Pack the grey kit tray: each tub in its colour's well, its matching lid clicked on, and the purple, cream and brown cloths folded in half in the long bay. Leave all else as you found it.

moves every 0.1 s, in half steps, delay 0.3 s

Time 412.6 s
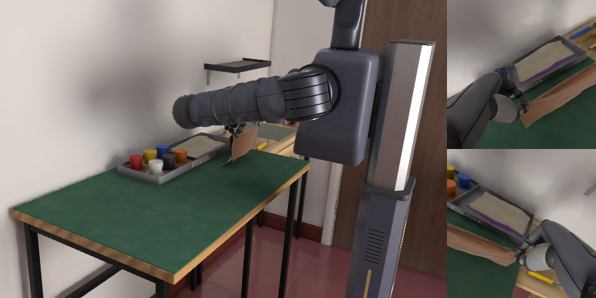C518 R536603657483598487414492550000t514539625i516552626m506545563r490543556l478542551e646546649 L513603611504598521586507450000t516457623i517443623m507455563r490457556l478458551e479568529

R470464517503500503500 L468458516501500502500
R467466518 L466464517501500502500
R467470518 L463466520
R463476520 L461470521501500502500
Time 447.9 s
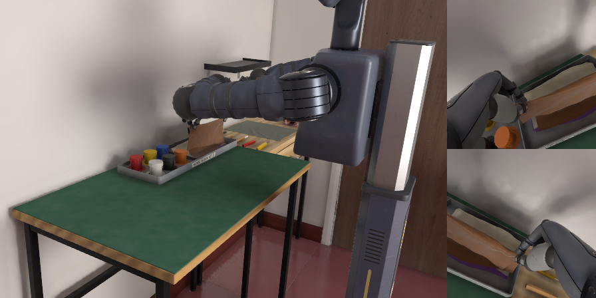C518 R503607678481597487414490550000t512540625i517552626m506545563r490543556l478542551e611543663 L476606633501597522586510450000t515455622i518444624m507455563r490457556l478458551e478562531

R508500503 L518510497e502498504
R506500504 L516510498
R503500503 L513508499
R503500503 L508510499
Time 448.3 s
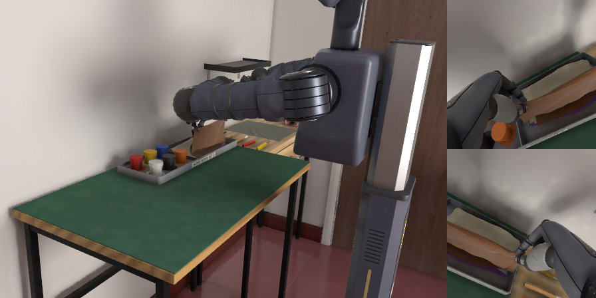C518 R505607679481597487414490550000t512540625i517552626m506545563r490543556l478542551e612544662 L480608633501597522586510450000t515455622i518444624m507455563r490457556l478458551e479563531

L506508500
L504506500
L502504499
R500500500
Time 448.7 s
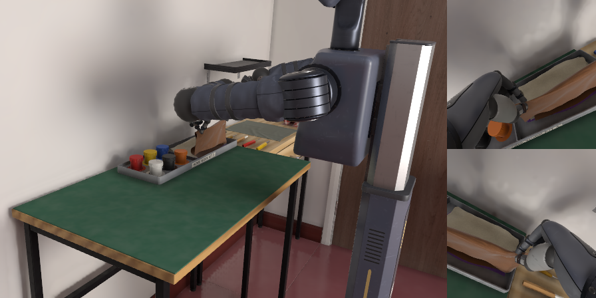C518 R506607679481597487414490550000t512540625i517552626m506545563r490543556l478542551e613544662 L482610632501597522586510450000t515455622i518444624m507455563r490457556l478458551e479563531

hold
hold
hold
hold
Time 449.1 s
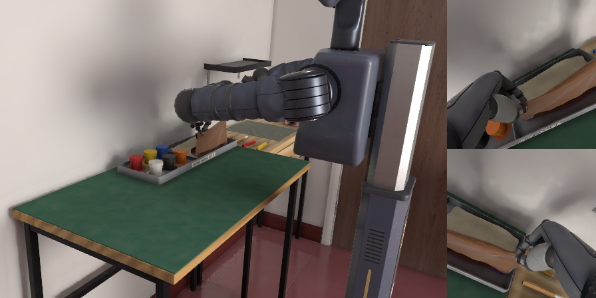C518 R506607680481597487414490550000t512540625i517552626m506545563r490543556l478542551e613544662 L483611633501597522586510450000t515455622i518444624m507455563r490457556l478458551e480564531

hold
R501498497 L499494498
R501496497 L498490496
R502494495 L500486496
R503494492 L500482494
R502494490 L499476492
R504492488 L499472492
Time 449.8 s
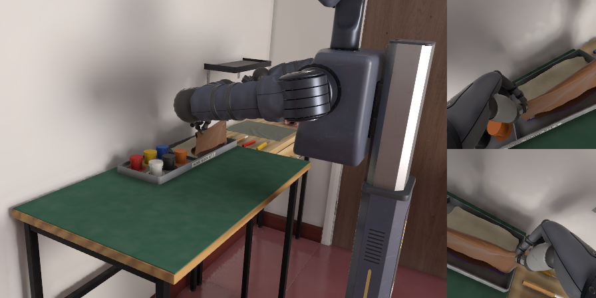C518 R506607679481597487414490550000t512540625i517552626m506545563r490543556l478542551e613544662 L483609632502597522586510450000t515455622i518444624m507455563r490457556l478458551e479564531

R504490488 L499472492
R504490488 L498472490
R505490485 L497472488
R507490482 L499472487
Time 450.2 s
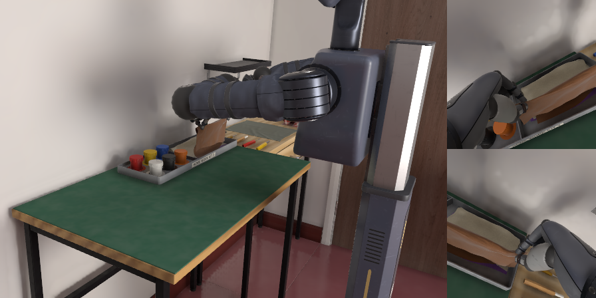C518 R507605677481597487414490550000t512540625i517552626m506545563r490543556l478542551e614543662 L483604631501597523586510450000t515455622i518444624m507455563r490457556l478458551e478562530

R509490479 L501472487
R510492478 L501476487
R510498478 L501484487e492486492
R509504481 L502492488
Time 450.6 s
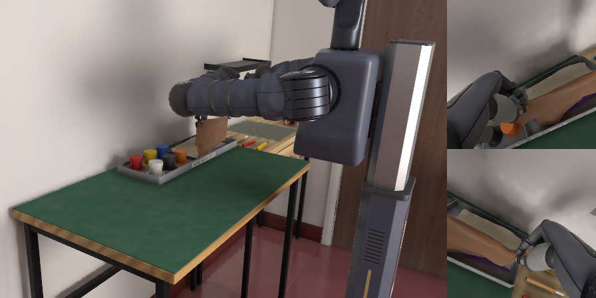C518 R508603674481597487414490550000t512540625i517552626m506545563r490543556l478542551e616543662 L482598628501597522586510450000t515455622i518444624m507455563r490457556l478458551e476559528

R504512488 L494504496
R497518497 L488516503
R491518504 L482518508
R488514507 L479518511
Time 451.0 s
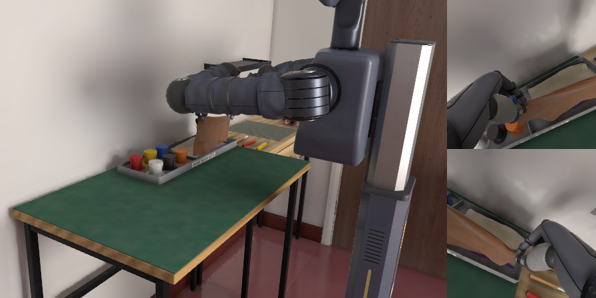C518 R510604669481597487414490550000t512540625i517552626m506545563r490543556l478542551e619543661 L482595626501597523586510450000t515455622i518444624m507455563r490457556l478458551e474557526

R488510507 L479516511
R488508507e482492503 L480518510e503506501
R486506508 L480520510
R487502510 L482520510
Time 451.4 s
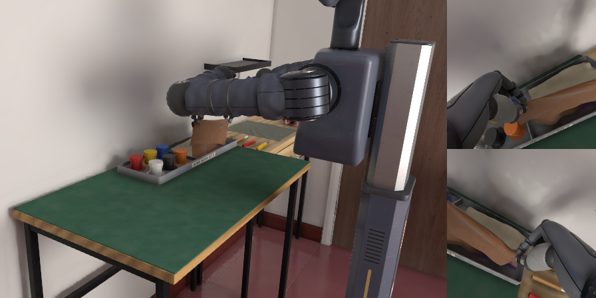C518 R508607670481597487414490550000t512540625i517552626m506545563r490543556l478542551e617544662 L478599628502598522586510450000t515455622i518444624m507455563r490457556l478458551e475558527

R489502509 L486518508
R490502506 L488514507
R493500505 L492510506
R495500504 L493506503
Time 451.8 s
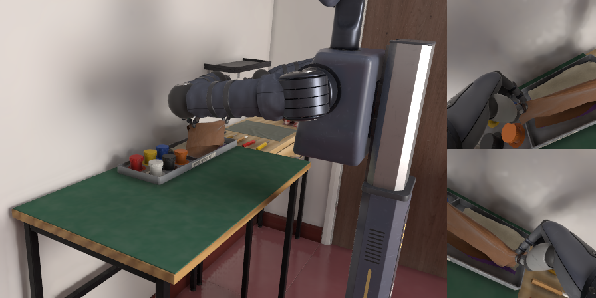C518 R505608672481597487414490550000t512540625i517552626m506545563r490543556l478542551e612543662 L474604630502598522586510450000t515455622i518444624m507455563r490457556l478458551e476561528

hold
hold
hold
hold
